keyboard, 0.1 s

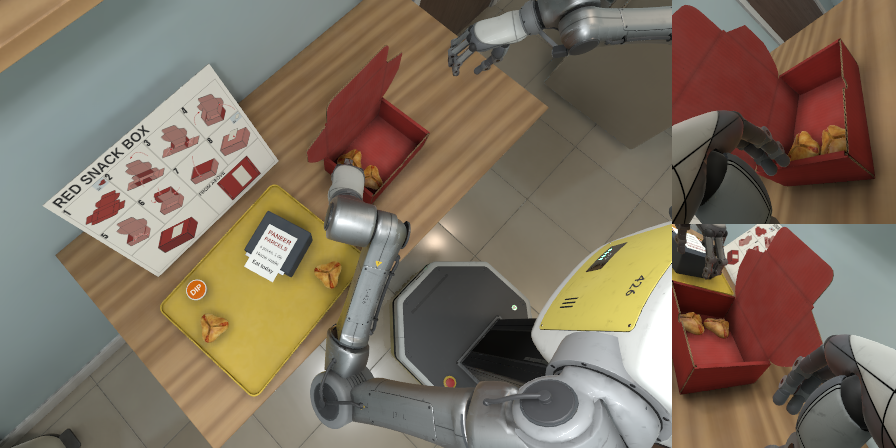R 312 767 579, -14 99 0, -99 -14 0, 38, tips 14 24 134, 25 77 135, 6 78 135, -12 79 131. L 21 826 285, -17 98 6, -15 3 -99, 77, tips 11 -4 134, 25 -98 135, 7 -98 135, -11 -43 71. Base. Camera 939, 0 97 25, 100 0 0

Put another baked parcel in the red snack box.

L> a4 r1 s24 q3 l1
